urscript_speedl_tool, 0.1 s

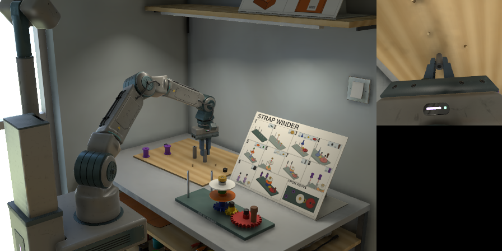R 66 739 1937, 0 100 0, -90 0 -44, 16. Base. Camera 793, 0 30 95, 100 1 0

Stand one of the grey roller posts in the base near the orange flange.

speedl(in_tool([0.095, 0.043, -0.097, 0.00, 0.00, 0.00]), a=5)
rq_move(228)
set_base([0.000, 0.000, 0.00])
